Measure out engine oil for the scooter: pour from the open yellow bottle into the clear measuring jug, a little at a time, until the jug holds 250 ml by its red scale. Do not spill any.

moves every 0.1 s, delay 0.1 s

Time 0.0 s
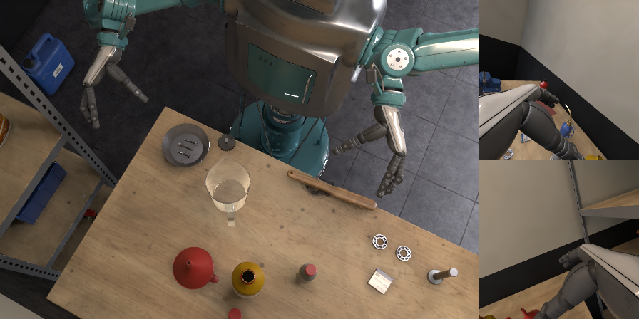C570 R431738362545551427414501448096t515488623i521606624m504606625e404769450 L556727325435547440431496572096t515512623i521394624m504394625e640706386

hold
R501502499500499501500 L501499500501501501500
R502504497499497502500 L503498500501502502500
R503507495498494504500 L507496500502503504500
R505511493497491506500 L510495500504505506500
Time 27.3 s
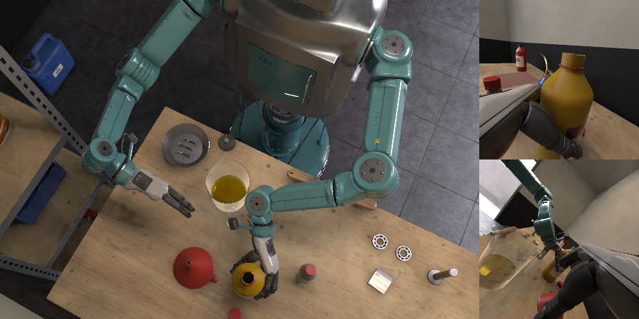C570 R454799327540589479574455450096t515488623i521606624m504606625e427784413 L502816278450566444429506571072t517501626i521414626m504413626e573759332

Lt500501500i500499500m500499500
Lt500501500i500499500m500498500
L500500500t500501500i500498500m500498500
Lt499505499i500493500m500493500
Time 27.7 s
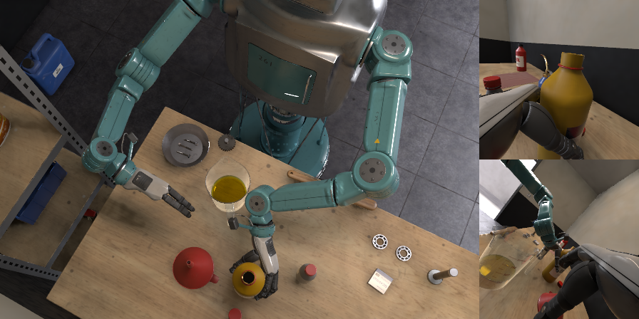C570 R454799327540589479574455450096t515488623i521606624m504606625e427784413 L502816278450566444429506571078t517504625i521412626m504411626e573759332

Lt499507498i500481498m500483499
Lt499508497i500484498
Lt499507498i500492499
Lt499503499m500497500
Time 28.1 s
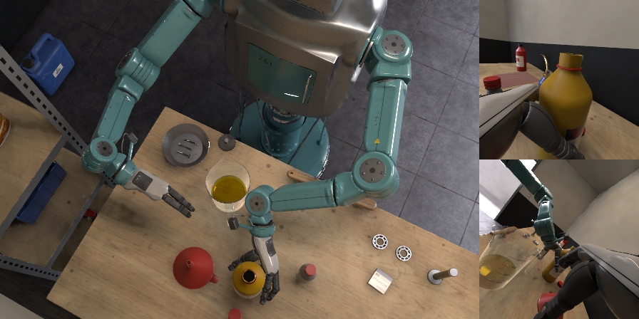C570 R454799327540589479574455450096t515488623i521606624m504606625e427784413 L502816278450566444429506571096t516511623i521394624m504395625e573759332

Lt500500501
Lt500498501
hold
Li500498499
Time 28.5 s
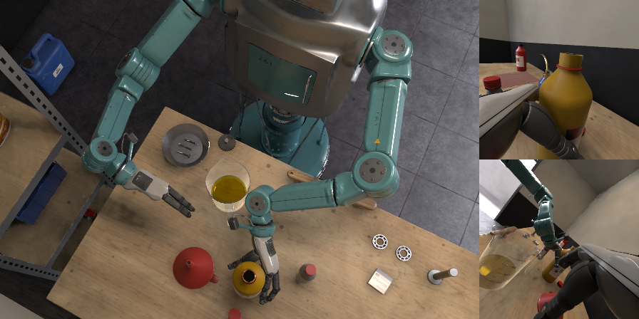C570 R454799327540589479574455450096t515488623i521606624m504606625e427784413 L502816278450566444429506571096t515513623i521396625m504393625e573759332

hold
Li500497499
hold
Li501496498
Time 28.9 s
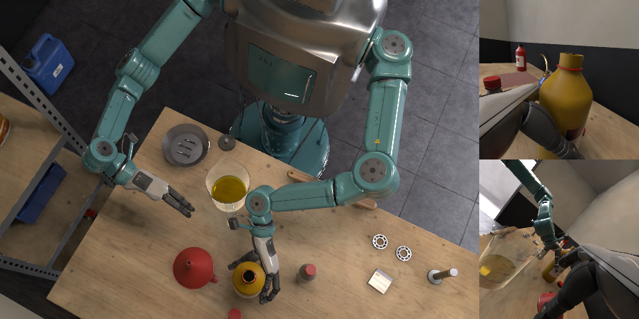C570 R454799327540589479574455450096t515488623i521606624m504606625e427784413 L502816278450566444429506571096t515512623i521396625m504394625e573759332

Li500499499
hold
hold
hold
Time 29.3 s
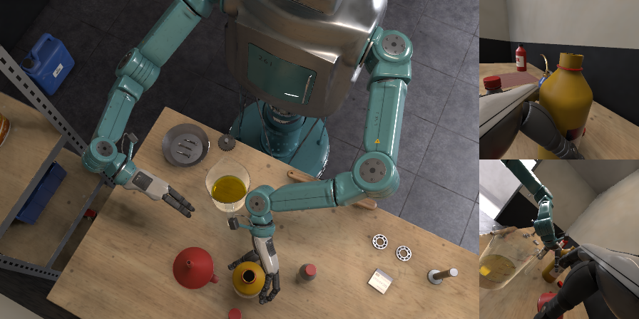C570 R454799327540589479574455450096t515488623i521606624m504606625e427784413 L502816278450566444429506571096t515512623i521397625m504394625e573759332

hold
Li501495498
L502497502
L504494505
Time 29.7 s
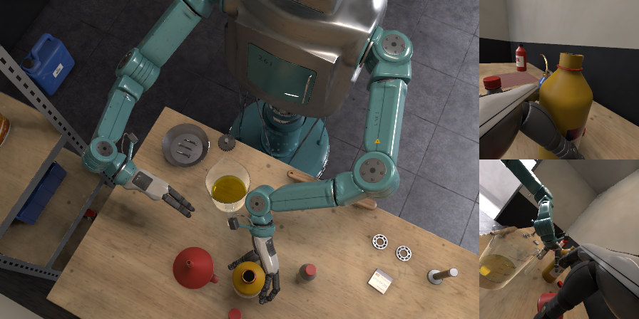C570 R454799327540589479574455450096t515488623i521606624m504606625e427784413 L502816278450566444429506571096t515512623i521397625m504394625e573759332

L508489509
L512484513i500497499
L515477516i500498499
L517473518
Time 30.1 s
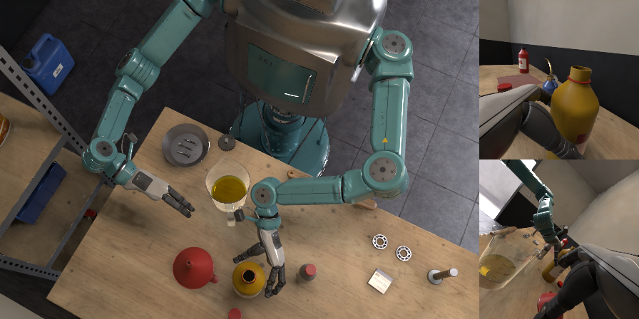C570 R454799327540589479574455450096t515488623i521606624m504606625e427784413 L506810283450566444430506571096t515512623i521396625m504394625e577756331

L517467518
L516463518
L513463516
L511466512e513478503
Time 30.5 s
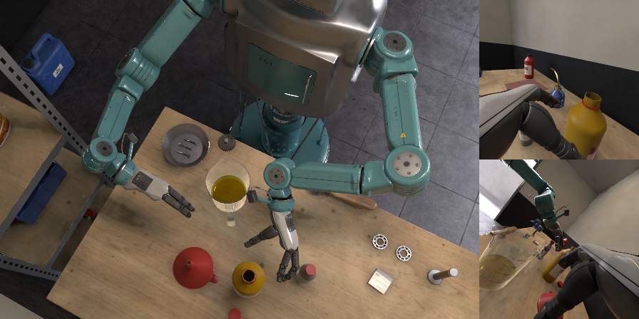C570 R454799327540589479574455450096t515488623i521606624m504606625e427784413 L513796291450566444430506571096t515512623i521399626m504394625e586748331

L508474508
R500499500 L505484505
L502493503
R500500500 L501497501
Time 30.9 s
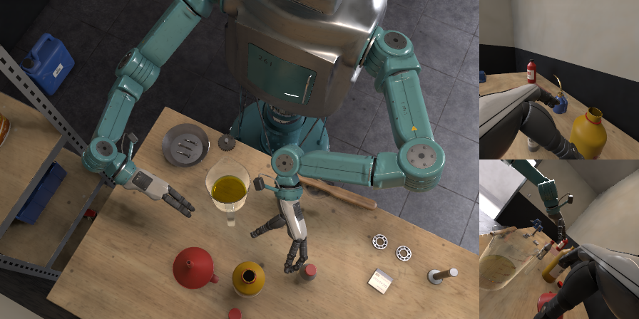C570 R454799327540589479574455450096t515488623i521606624m504606625e427784413 L516786294450566444429506571096t515512623i521399626m504394625e591741332

hold
hold
hold
hold
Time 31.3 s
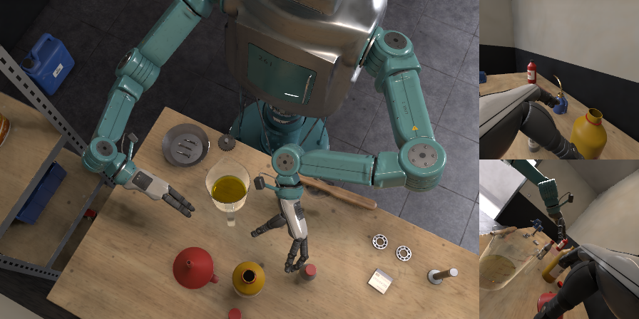C570 R454799327540589479574455450096t515488623i521606624m504606625e427784413 L516786294450566444429506571096t515512623i521399626m504394625e591741332

hold
hold
hold
hold
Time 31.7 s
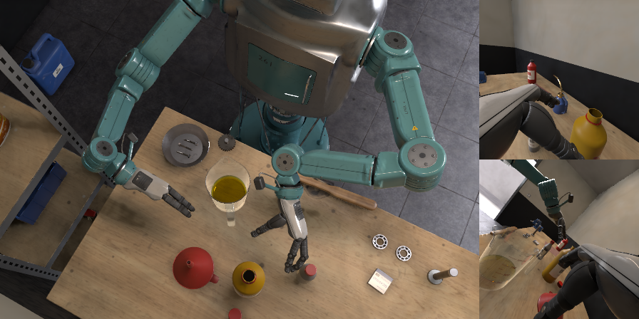C570 R454799327540589479574455450096t515488623i521606624m504606625e427784413 L516786294450566444429506571096t515512623i521399626m504394625e591741332

hold
hold
hold
hold
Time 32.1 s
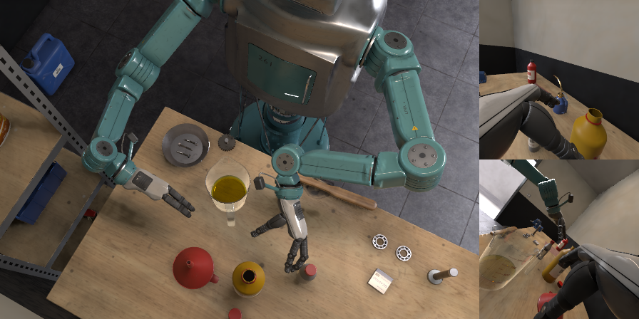C570 R454799327540589479574455450096t515488623i521606624m504606625e427784413 L516786294450566444429506571096t515512623i521399626m504394625e591741332

hold
hold
hold
hold
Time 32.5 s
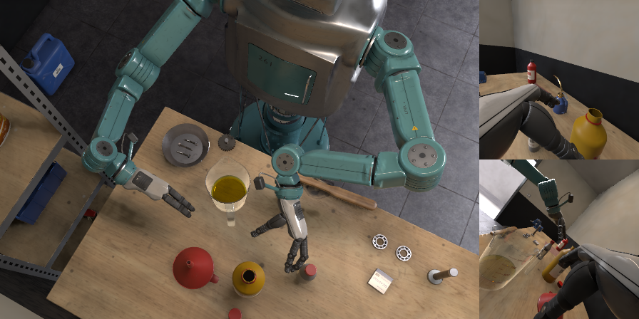C570 R454799327540589479574455450096t515488623i521606624m504606625e427784413 L516786294450566444429506571096t515512623i521399626m504394625e591741332

done
